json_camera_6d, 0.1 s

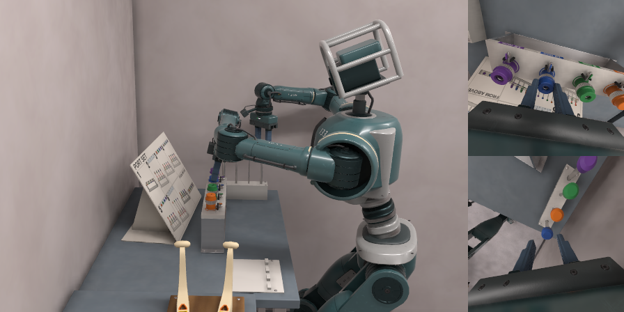R 112 -45 1991, -1 96 30, -63 -24 74, 43. L -67 68 1776, -24 92 30, -1 31 -95, 30. Base. Camera 1525, 2 -96 -29
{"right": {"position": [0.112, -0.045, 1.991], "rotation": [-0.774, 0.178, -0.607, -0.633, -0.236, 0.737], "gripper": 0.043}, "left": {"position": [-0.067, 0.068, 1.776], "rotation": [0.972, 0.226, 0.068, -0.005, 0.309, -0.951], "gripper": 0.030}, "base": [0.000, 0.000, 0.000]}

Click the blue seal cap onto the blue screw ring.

{"right": {"position": [0.110, -0.020, 2.000], "rotation": [-0.774, 0.179, -0.607, -0.633, -0.234, 0.738], "gripper": 0.043}, "left": {"position": [-0.067, 0.069, 1.777], "rotation": [0.974, 0.218, 0.065, -0.005, 0.305, -0.952], "gripper": 0.040}, "base": [0.000, 0.000, 0.000]}
